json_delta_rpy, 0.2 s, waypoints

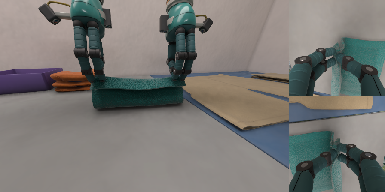R 449 -68 93, -20 -4 -98, -96 -21 20, 0, tips 0 -8 146, 12 8 147, -12 8 147. L 408 126 97, -19 -4 -98, 95 23 -19, 0, tips 0 7 145, 12 -10 147, -12 -8 147. Base. Head 3 23. Camera 187 5 139, 92 5 -39, 5 -100 0

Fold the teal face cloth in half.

{"right": {"position": {"x": 8.3, "y": 1.4, "z": -1.0}, "rotation": {"roll": -0.3, "pitch": 1.0, "yaw": -0.5}, "thumb": {"thumb_x": 0.0, "thumb_y": 29.4, "thumb_z": -18.6}, "index": {"index_x": 0.0, "index_y": -25.1, "index_z": -13.8}, "middle": {"middle_x": 0.0, "middle_y": -23.9, "middle_z": -12.9}}, "left": {"position": {"x": 7.2, "y": 1.8, "z": -1.5}, "rotation": {"roll": -0.3, "pitch": 1.0, "yaw": -0.5}, "thumb": {"thumb_x": 0.0, "thumb_y": -27.6, "thumb_z": -17.3}, "index": {"index_x": 0.0, "index_y": 23.1, "index_z": -11.7}, "middle": {"middle_x": 0.0, "middle_y": 22.8, "middle_z": -12.7}}, "head": {"pan": 0.1, "tilt": 0.0}}
